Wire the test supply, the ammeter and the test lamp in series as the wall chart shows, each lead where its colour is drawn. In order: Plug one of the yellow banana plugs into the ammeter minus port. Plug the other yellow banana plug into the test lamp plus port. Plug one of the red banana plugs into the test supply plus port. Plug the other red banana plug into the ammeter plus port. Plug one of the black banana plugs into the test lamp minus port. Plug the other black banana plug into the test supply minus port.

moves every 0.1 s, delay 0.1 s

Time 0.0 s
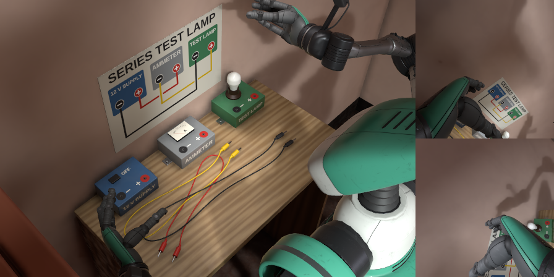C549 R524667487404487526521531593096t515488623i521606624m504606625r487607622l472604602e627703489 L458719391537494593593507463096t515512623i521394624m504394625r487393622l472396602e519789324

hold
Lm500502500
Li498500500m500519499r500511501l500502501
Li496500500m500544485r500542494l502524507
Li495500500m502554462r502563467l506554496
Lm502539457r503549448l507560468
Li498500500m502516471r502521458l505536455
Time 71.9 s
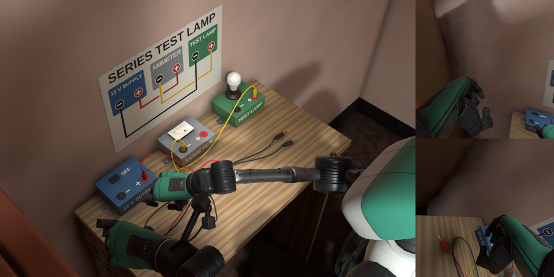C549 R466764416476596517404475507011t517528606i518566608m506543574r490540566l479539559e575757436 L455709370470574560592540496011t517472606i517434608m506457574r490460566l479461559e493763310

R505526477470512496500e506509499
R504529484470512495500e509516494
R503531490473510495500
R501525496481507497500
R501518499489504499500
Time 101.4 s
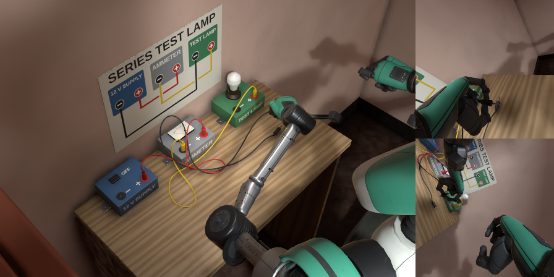C549 R609738502486575565415457531011t517528606i518566607m506544574r490540566l478539560e708713418 L552769495491597524504524403000t516464606i527445608m506455562r490459556l478458551e508752394

L478483514505515526500
L476489516505515527500t504487493i494512491
L475494518505515527500t505484491i495514489
L475498519505515526500t505482490i497517488
L476502519505515526500t505480488i502519486
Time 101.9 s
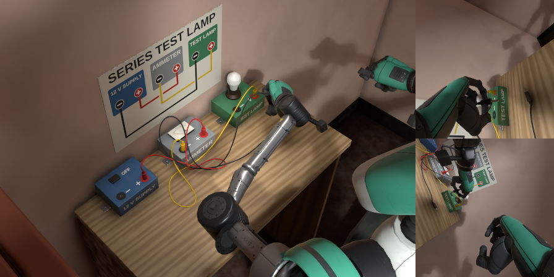C549 R609738502486575565415457531011t517528606i518566607m506544574r490540566l478539560e708713418 L539760504454580539465524410000t518465605i521444608m506455562r490457555l478458551e503743396

L476504520505515527500t503479487i504520486
L478506520505515526500t503478486i505521485e493491498
L480507519505514524500t502479487
L483507515504511519500
L487506512503508514500
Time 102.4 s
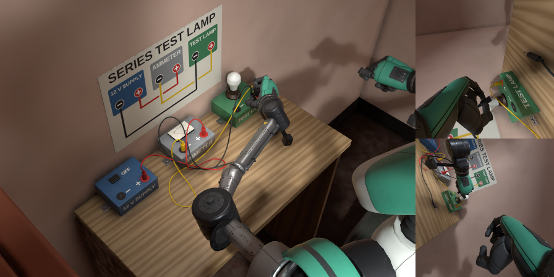C549 R609738502486575565415457531011t517528606i518566607m506544574r490540566l478539560e708714418 L527761515436549560435507424000t521463604i518443608m506455562r490457555l478458551e500738395

L491504508501505507500t501481489i505520485
L495502505t500485493i504517489
L498501502t500489495i503513492m500500499r500499499l500499499
Lt499491496i502511493
L500500500
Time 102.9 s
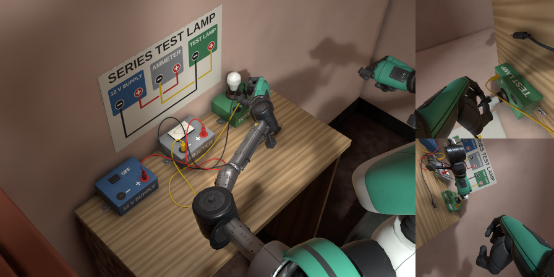C549 R609738502486575565415457531011t517528606i518566607m506544574r490540566l478539560e708714418 L522763520435539566429500430000t521464605i518443609m506455562r490457555l478458550e500738396

Lm500500501r500500501l500500501
hold
hold
hold
hold
L501505502497500507500
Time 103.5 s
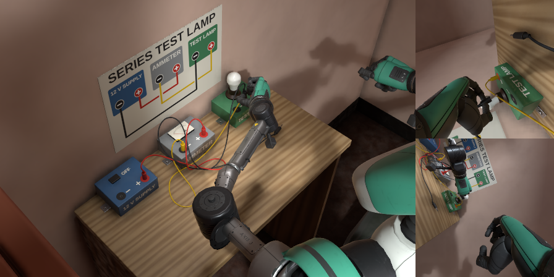C549 R609738502486575565415457531011t517528606i518566607m506544574r490540566l478539560e708714418 L522763520436539566429500430000t520464605i518443609m506455562r490456556l477457551e500738396

L502510504494500513500
L502512504493500515500
L502511503494501513500t500490496i503513492l501501500
L501510501496501508500t500491496i503512492
L500509500
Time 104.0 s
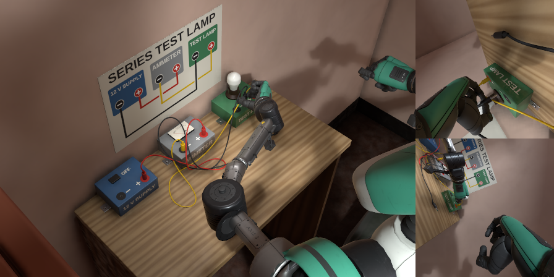C549 R610738502486575565415457531011t517528606i518566607m506544574r490540566l478539560e708714418 L523768521429531563430478432001t520464605i518443609m506455562r490456556l478458551e505736399

hold
L500502500
hold
hold
L496500503
L492500507
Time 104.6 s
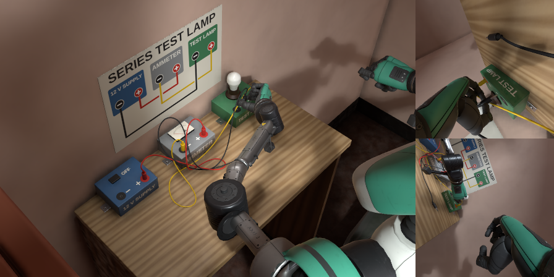C549 R609738502486575565415457531011t517528606i518566607m506544574r490540566l478539560e708714418 L523770521429531563430477432001t520464605i518443609m506455562r490456556l478458551e506737400

L490500508
L490500505t499490496
L491500500
L492499495
L496500493
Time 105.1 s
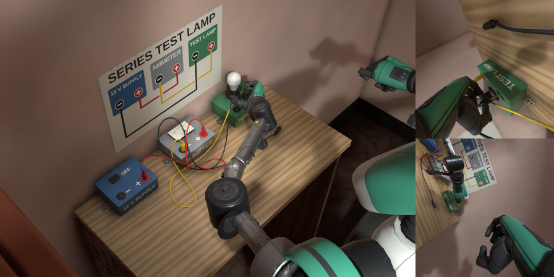C549 R610738502486575565415457531011t517528606i518566607m506544574r490540566l478539560e708714418 L518770524429531563430478432001t519465606i518443609m506455562r490456556l478458551e506736400

L499500494
L502500496
hold
hold
hold
L500501500501500498500
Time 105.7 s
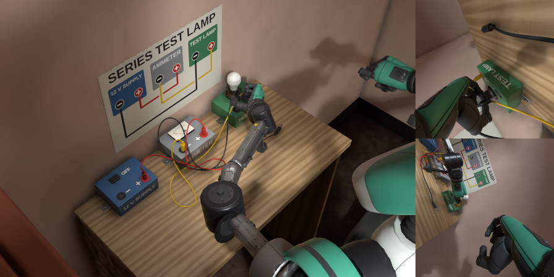C549 R610738502486575565415457531011t517528606i518566607m506544574r490540566l478539560e708714418 L517770522429531563430478432001t518465606i518443609m506455562r490456556l478458551e504737399

L500501500503500496500
L500501500503500496500
L500500500503500498500e498501499
L500502499503500498500
L499503499503500497500
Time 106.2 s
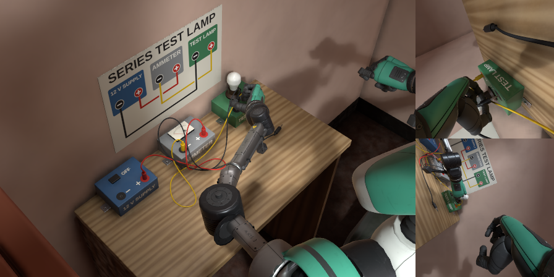C549 R609738502486575565415457531011t517528606i518566607m506544574r490540566l478539560e708714418 L517771522430532564430483431001t518465606i518443609m506455562r490456556l478458551e503738398

L499504498505500495500
L498504496507500493500
L498504496507500493500t501488494i503513492
L499505496506500494500
L499504498504500496500t501486493i503515491
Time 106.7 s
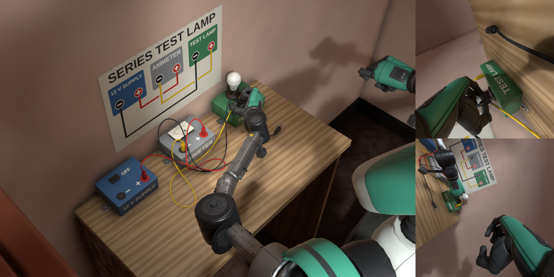C549 R609737502486575565415457531011t517528606i518566607m506544574r490540566l478539560e708714418 L517772521433532567429497430001t518465606i518443609m506455562r490456556l478458551e501743394

Lt502484491i504517489
Lt502482490i504519487
Lt503480488i505521485
L500503499t503478486i505523483
L500505499
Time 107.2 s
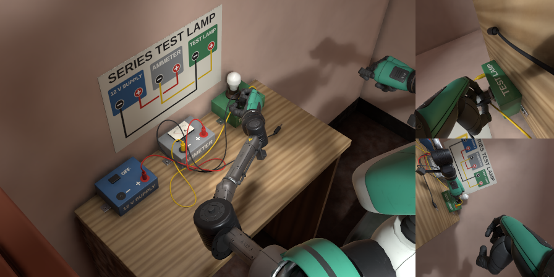C549 R610738502486575565415457531011t517528606i518566607m506544574r490540566l478539560e708714418 L517773520434532568429502430000t518464605i518443609m506455562r490456556l478458551e501746393

L500507500
L499509500
L499507500
hold
hold
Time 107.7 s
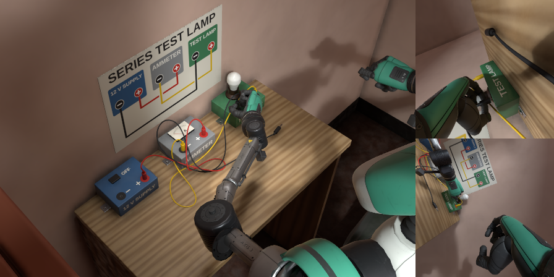C549 R610737502486575565415457531011t517528606i518566607m506544574r490540566l478539560e708714418 L517774520434532568429503430000t517464605i519443609m506455562r490456556l478458551e501747393

hold
L498509499
L497512499
L497515499
L498516499
L498516499
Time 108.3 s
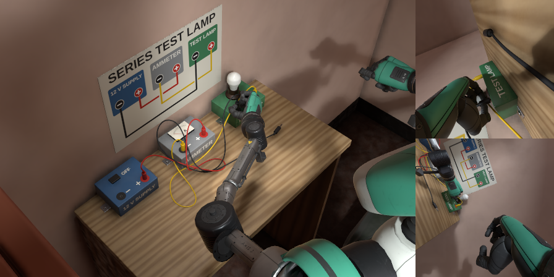C549 R610737501486575565415457531011t517528606i518566607m506544574r490540566l478539560e708714418 L516775520434532568429503430000t516463605i518443609m506455562r490456556l478458551e502748393

L498513499
L498510500
L498507500
hold
hold
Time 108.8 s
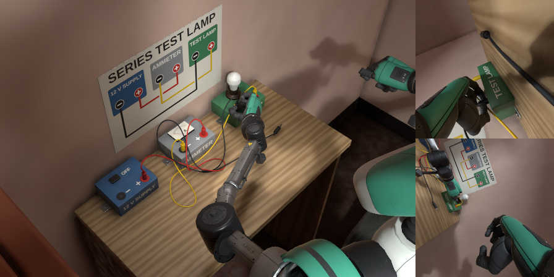C549 R610737501486575565415457531011t517528606i518566607m506544574r490540566l478539560e708714418 L516776520434532568429503430000t515463605i518443609m506455562r490456556l478458551e502748393

hold
L498503500t505480488
L498500500t504486492i504517488m500501503r500501502l500501501
L498499499t502498499i501503496m500501506r500502506l501502505
L499499498t501507502i499493499m500502508
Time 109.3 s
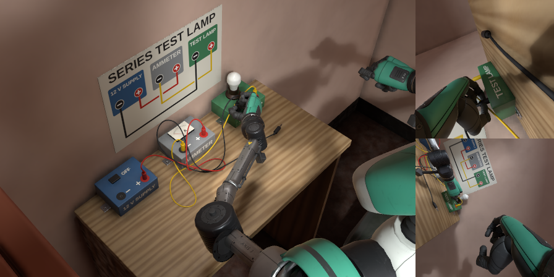C549 R610738502486575565415457531011t517528606i518566607m506544574r490540566l478539560e708714418 L516776520434532568429503430000t517464605i518443609m506455564r490457557l478459552e502748393

L504498494t501509502i499492499m500501505l501501507
L511497488500499500500t501509503i499493500m500500506r500500502
L518495482500498497500t500503500r500500502l500501502e494503493
L522495478501495492500i500499500r500500502l500500501e496506493
L522493479502489484500i500501500r500500502
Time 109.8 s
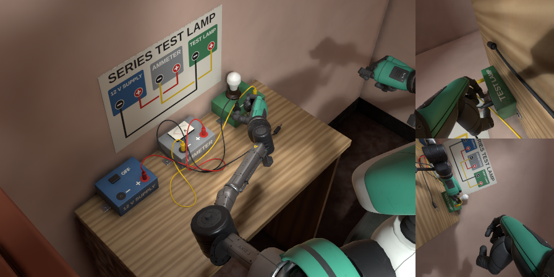C549 R609737502486575565415457531011t517528606i518566607m506544574r490540566l478539560e708714418 L521775514434534567430505428013t518473607i517433608m507456574r490458563l479461559e499749390

L519492483502484478500
L517489486502482474500r500501501
L516487488502482474500r500501501
L514483491502482474500
L512480494502482474500e517503510
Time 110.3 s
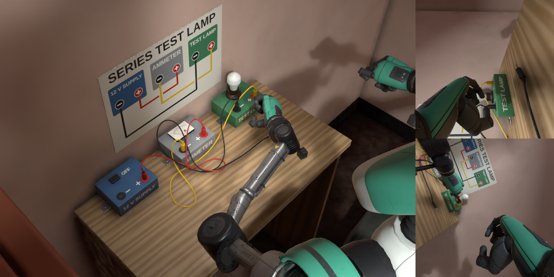C549 R609738502486575565415457531011t517528606i518566607m506544574r490540566l478539560e708714418 L531770505437560550461531413012t517472606i517434608m507456574r490459565l479461560e504755390

L512479497502482474500e519499513
L514480499502482474500
L517486500502482474500
L521494499502482474500
L522502499502482474500
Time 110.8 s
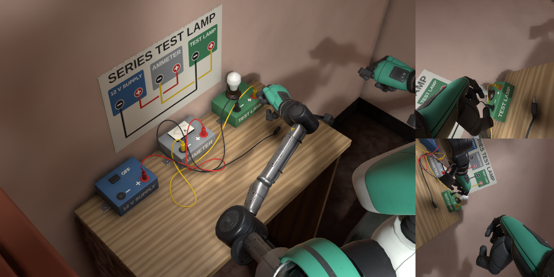C549 R609738502486575565415457531011t517528606i518566607m506544574r490540566l478539560e708713418 L539762503460585535509542410012t517472606i517434608m507456574r490459566l479461560e514756395

L521508499501482474500e522501508
L519513499502482475500e511494508
L516517499502482475500e502492506
L512520499502482474500e498493504
L509523499502482474500e500499500
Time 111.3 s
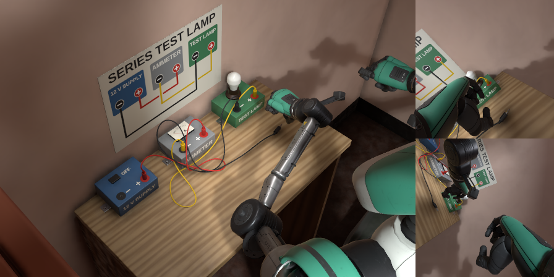C549 R609738502486575565415457531011t517528606i518566607m506544574r490540566l478539560e708714418 L551769503493595530555529422012t517472606i517434608m507456574r490459566l479461560e523756399

L505523500502483474500e500503498
L503523499502484476500e499506496
L501520499501487481500
L500516499501492487500
L500511500501496494500
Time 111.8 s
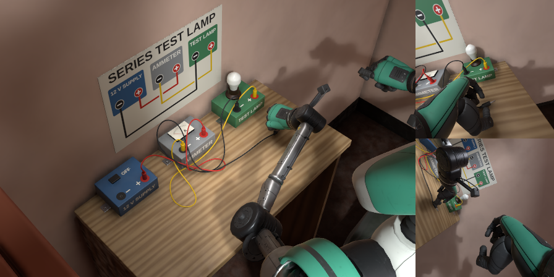C549 R609738502486575565415457531011t517528606i518566607m506544574r490540566l478539560e708714418 L554781503523591535581502442012t517472606i517434608m507456574r490459566l479461560e523758398

L500507500
L501503500500500500500
hold
hold
hold
L494507502
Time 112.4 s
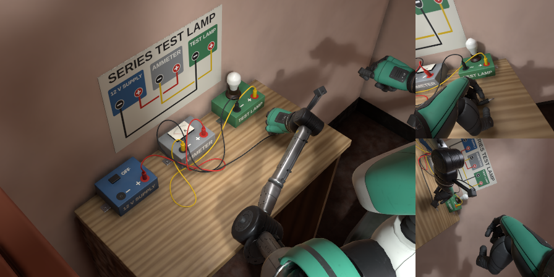C549 R609738502486575565415457531011t517528606i518566607m506544574r490540566l478539560e708714418 L554783503525590536582500443012t517472606i517434608m507456574r490459566l479461560e524760397

L489516505500501500500
L488520505
L491518503500501500500
L495513501
L498509500
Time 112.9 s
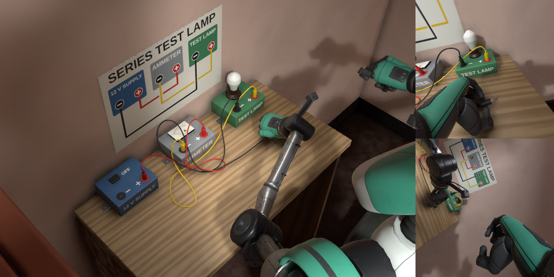C549 R609738502486575565415457531011t517528606i518566607m506544574r490540566l478539560e708714418 L550791505525590535582500442012t517472606i517434608m507456574r490459566l479461560e523761396

L500506500
L500505500
hold
hold
Lt500500501
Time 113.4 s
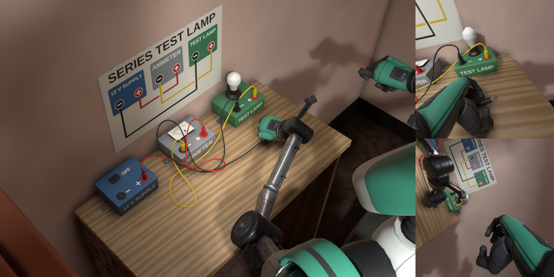C549 R610737502486575565415457531011t517528606i518566607m506544574r490540566l478539560e708714418 L550793505525590536582500442011t518472606i517434608m507456574r490459566l479461560e523762395

hold
hold
Lt500498501i500503500
Lt500495500i501505500
hold
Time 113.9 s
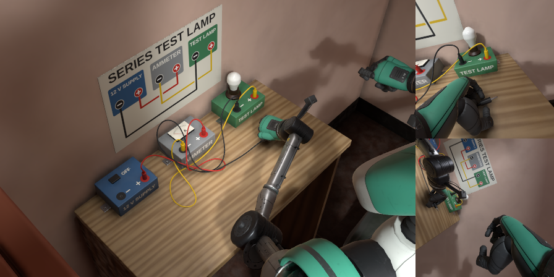C549 R610737502486575565415457531011t517528606i518566607m506544574r490540566l478539560e708714418 L550793505525590536582500442010t518471606i518436608m507456574r490459566l479461560e523762395

Li501505500
Li500505500
Li500505500
Li499500500
Lt500492497i501508496m500500499r500500499l500500499
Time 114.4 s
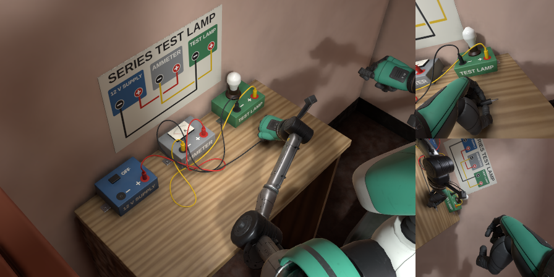C549 R610737502486575565415457531011t517528606i518566607m506544574r490540566l478539560e708714418 L550793505525590536582500442003t518467606i518442608m507456574r490459566l479461560e524762395

Lt501483491i503516490m500500497r500500497l500500497
Lt503478487i505521486l501500497
Lm500500497r500500497
Lt502478486i504520486m500500497r500500497l501499498
Lm500500497l500500498
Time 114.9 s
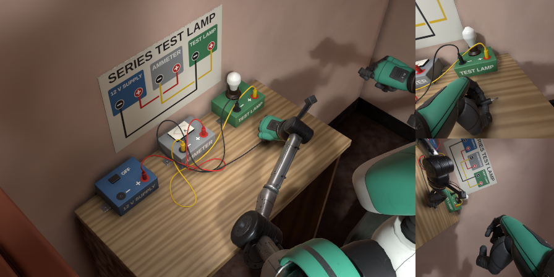C549 R609737502486575565415457531011t517528606i518566607m506544574r490540566l478539560e708714418 L550793505525590536582500442000t519465606i519444607m507456570r490459562l479461556e524762395

Lt502478486i505521486m500500497r500500497l500500498
Lm500500497l500500498
Lt502477485i505521485m500500497r500499497l500499498
L500500500
L500490500m500500497l500499498
